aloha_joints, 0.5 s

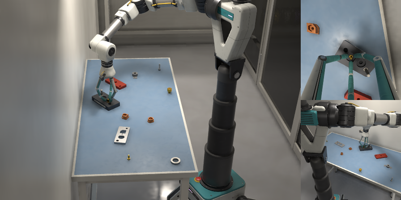R joints 67 62 -94 83 -99 65 -82, 494 -376 884, 0 0 -100, 27 -96 0, 21, tips 0 -17 199, 15 9 199, -14 8 199. Torso joints 527. Base. Camera 1282 1504 2113, -42 -75 -52, -88 48 1
[1.175, 1.087, -1.644, 1.454, -1.726, 1.127, -1.436, 0.12, 0.000, -0.017, 0.199, 0.015, 0.009, 0.199, -0.014, 0.008, 0.199, 0.527, 0.000, 0.000, 0.000]

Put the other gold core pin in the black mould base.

[1.208, 1.111, -1.634, 1.512, -1.742, 1.163, -1.403, 0.13, 0.000, -0.017, 0.199, 0.015, 0.009, 0.199, -0.016, 0.009, 0.200, 0.527, 0.000, 0.000, 0.000]
